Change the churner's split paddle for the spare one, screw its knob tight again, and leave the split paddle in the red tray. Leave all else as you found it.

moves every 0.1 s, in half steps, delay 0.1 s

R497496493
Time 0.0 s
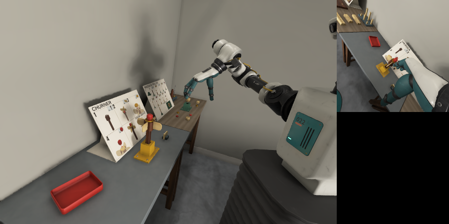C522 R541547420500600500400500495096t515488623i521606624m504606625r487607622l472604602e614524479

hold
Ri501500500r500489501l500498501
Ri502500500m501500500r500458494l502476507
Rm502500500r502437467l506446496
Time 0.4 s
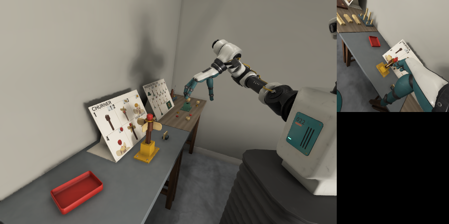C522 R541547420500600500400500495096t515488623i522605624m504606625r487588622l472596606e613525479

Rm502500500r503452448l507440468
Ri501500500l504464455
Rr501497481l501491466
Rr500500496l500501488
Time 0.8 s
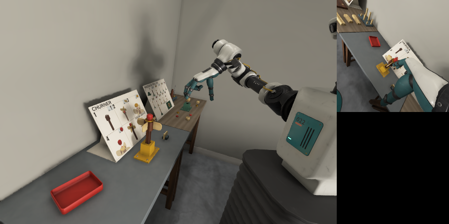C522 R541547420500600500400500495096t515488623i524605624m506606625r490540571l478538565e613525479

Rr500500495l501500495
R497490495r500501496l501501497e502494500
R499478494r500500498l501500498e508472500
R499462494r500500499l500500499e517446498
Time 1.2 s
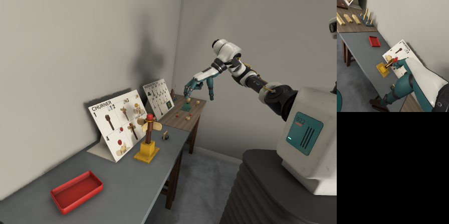C522 R541546420500600500400500495096t515488623i524605624m506606625r490540567l479539560e615522478

R499448494l500500499e526414494
R497440493e531396489
R495442493e521414490
R495448493e509440496
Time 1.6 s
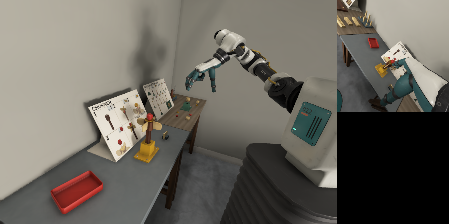C522 R542534420500600500400500495096t515488623i524605624m506606625r490540566l479539560e621500476

R495454495e502456500
R495458495e500462502
R495456495e500458502
R497454495e500456500
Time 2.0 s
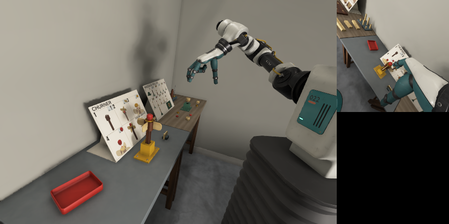C522 R541525420500600500400500495096t515488623i524605624m506606625r490540566l479539560e623488475

R497460493e497466503
R497462493e494476507
R495470495e487492511
R495484497e488504509
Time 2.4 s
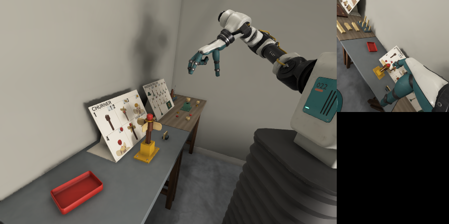C522 R542518420500600500400500495096t515488623i524605624m506606625r490540566l479539560e623479475

hold
hold
hold
hold
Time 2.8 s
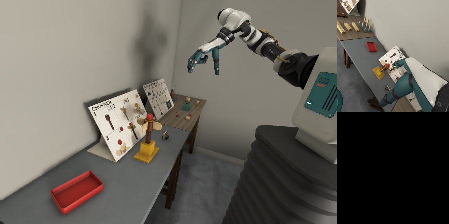C522 R541518420500600500400500495096t515488623i524605624m506606625r490540566l479539560e622479476

hold
B500497491
B499492475
R498496498 B498486459
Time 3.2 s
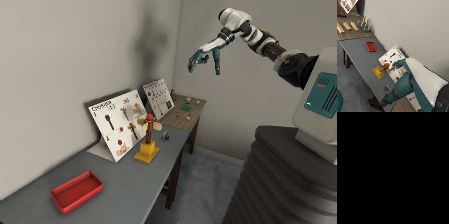C522 R543518423500600500400500498096t515488623i524605624m506606625r490540566l479539560e626480477

B498484453
B498486460
B499492477
hold
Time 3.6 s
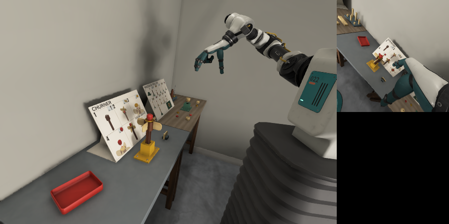C522 R553518440500600499400500509096t515488623i524605624m506606625r490540566l479539560e640480482

hold
hold
hold
hold
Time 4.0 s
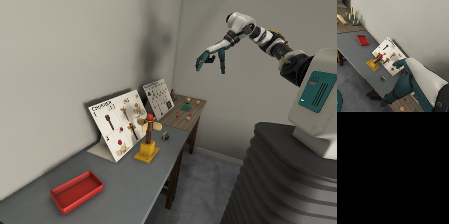C522 R552518437500600500400500509096t515488623i524605624m506606625r490540566l479539560e640479482

hold
hold
hold
hold
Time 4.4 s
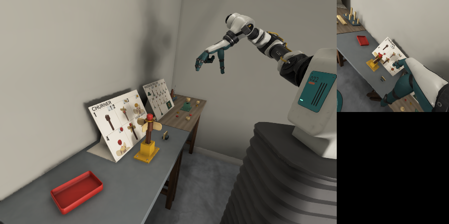C522 R553518439500600500400500509096t515488623i524605624m506606625r490540566l479539560e640479482

hold
R492498465480504499500t500508501i500489501m500492500
R489500434458508496500t500512501i500485501m500488500
R490496411438514494500t500514501i500487500m500488500
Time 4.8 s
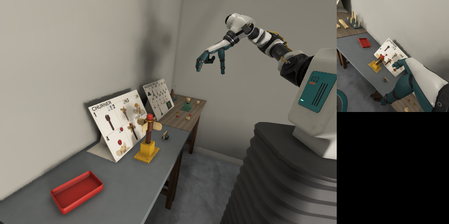C522 R552518432501599486401502511086t515495624i524594626m506599625r490540566l479539560e640477481

R490488401424518491500t500507500i500496500m500489500
R492478402417518487500t500505500i500497500m500495500
R492468410416518483500t500502500i500499500m501500500
R492458420417518479500t500509500i500495500m500498500r500500499l500500499
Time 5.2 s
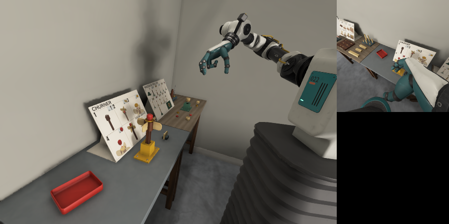C522 R551514411504575435404520518071t515504624i524589625m506590625r490540566l479539560e635487485

R492450428418518475500t500501500i500499500m500499500r500501500l500500501
R489444442420516473500t500507500i500497500m500495500r500500499l500500499
R486438452418516473500t500497500i500502500m500499500r500500501l500500501
R481434465420516471500
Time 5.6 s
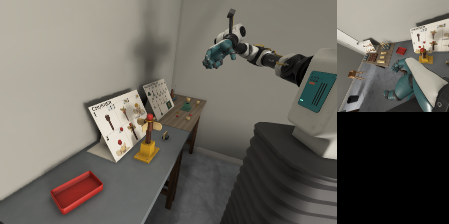C522 R550501397503525403412547510062t515509625i524586625m506587625r490540565l479539559e631500487

R479432477421514469500i500502500
R473432492421512469500
R471434502422510474500l500500499
R469448511435510479500
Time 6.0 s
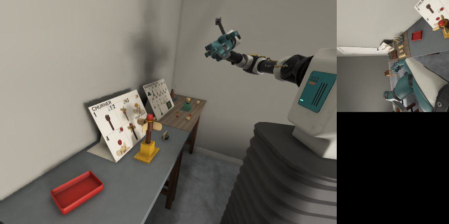C522 R545485396493468405425564484068t515505624i524588625m506588625r490540566l479539560e629510486

R472462516450510486500
R474466517457508490500
R473468518459508491500
R472474524462512495500
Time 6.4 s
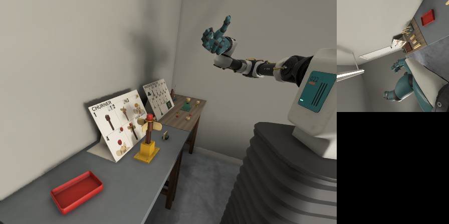C522 R539476401484440422429562467068t515505624i524588625m506588625r490540566l478539559e629514486

R472478531463516500500
R472480534465518500500
R470480534467518501500
R468482540465522500500
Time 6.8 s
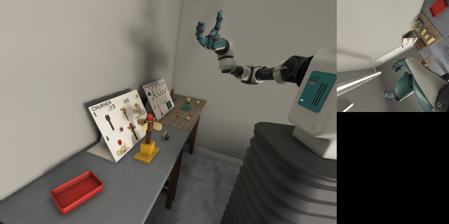C522 R534472410476422442425553461068t515505624i524588625m506588625r490540566l478539559e628529483

R467486554463528502500
R466484568458534503500
R468488577456536502500
R475498581456536502500
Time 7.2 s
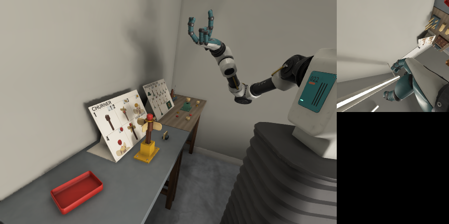C522 R527469428466409477415540466068t515505624i524588625m506588625r490540566l478539559e617556468

R481508582459536501500
R486516579457534498500
R488530569456526496500
R489542557454516496500
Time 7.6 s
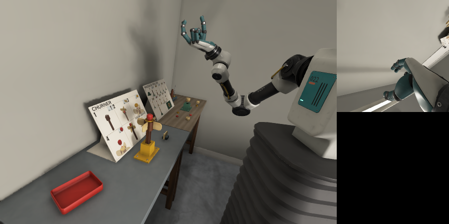C522 R524473444463407509409534474068t515505624i524588625m506588625r490540566l478539559e615566458

R490548551454512496500
R486560550446506492500
R482580551430498490500
R478592542418490489500
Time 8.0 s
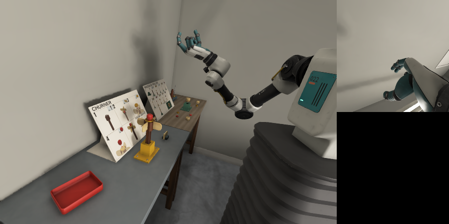C522 R521487458459421546410527465068t515505624i524588625m506588625r490540566l478539559e618569455

R476600531414486490500
R476600515415482493500
R476602507415482495500
R479598495417482495500
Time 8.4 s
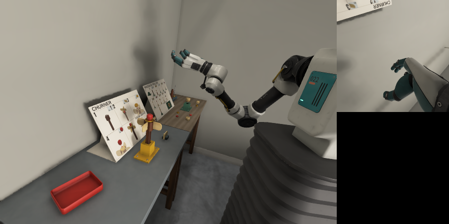C522 R516511464448463577417503445068t515505624i524588625m506588625r490540566l478539559e619577444

R479598485417482495500
R482594473415482497500
R482590463414482499500
R484584455416482499500
